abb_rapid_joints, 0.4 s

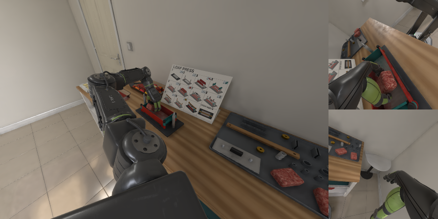R joints 156 72 -91 122 -68 107 -126, 279 -284 366, 0 0 -100, 100 0 0, 96, tips 15 -12 123, 21 106 124, 4 106 125, -13 107 122, -28 104 102. L joints 68 111 -82 67 130 -92 -111, 170 662 64, -4 12 -99, -41 90 12, 49, tips 15 -13 124, 24 -76 125, 7 -78 125, -10 -42 57, -22 -41 52. Torso joints 394. Base. Head 71 37. Camera 47 84 496, 26 75 -61, 94 -33 0
T_ROB_R: MoveAbsJ [155.6,71.9,-90.8,122.4,-67.7,107.1,-126.1], vmax, fine, tool0;
T_ROB_R: g_MoveTo 96.0;
T_ROB_R: Set_thumb [15.0,-12.0,123.1];
T_ROB_R: Set_index [21.1,105.6,124.2];
T_ROB_R: Set_middle [4.0,106.3,125.3];
T_ROB_R: Set_ring [-12.5,106.7,121.6];
T_ROB_R: Set_little [-28.1,104.4,102.2];
T_ROB_L: MoveAbsJ [68.0,111.0,-81.7,67.5,130.2,-91.6,-111.4], vmax, fine, tool0;
T_ROB_L: g_MoveTo 48.6;
T_ROB_L: Set_thumb [14.9,-13.5,124.3];
T_ROB_L: Set_index [23.7,-76.2,125.1];
T_ROB_L: Set_middle [6.6,-77.9,124.7];
T_ROB_L: Set_ring [-10.4,-42.4,57.3];
T_ROB_L: Set_little [-21.7,-41.2,52.3];
Set_torso [393.7];
Set_base [0.0,0.0,0.0];
Set_head [70.9,37.2];

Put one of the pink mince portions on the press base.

T_ROB_R: Set_thumb [14.9,-12.0,123.1];
T_ROB_L: MoveAbsJ [62.8,115.4,-73.9,83.8,115.3,-82.8,-98.3], vmax, fine, tool0;
T_ROB_L: g_MoveTo 60.5;
T_ROB_L: Set_thumb [14.9,-8.4,124.3];
T_ROB_L: Set_index [23.7,-83.7,125.1];
T_ROB_L: Set_middle [6.6,-84.2,124.7];
T_ROB_L: Set_ring [-10.3,-40.2,65.1];
T_ROB_L: Set_little [-20.8,-39.2,57.6];
Set_base [0.0,-0.2,0.0];
